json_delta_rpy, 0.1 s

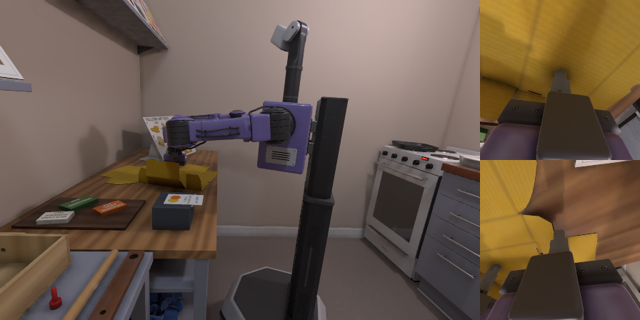R 655 -161 49, 0 -1 -100, 10 -99 1, 0. L 536 57 15, 1 0 -100, -93 -36 -1, 0. Base. Camera -33 971 377, 26 -94 -23, -96 -28 7

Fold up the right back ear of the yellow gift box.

{"right": {"position": {"x": 0.4, "y": -4.8, "z": -9.1}}}
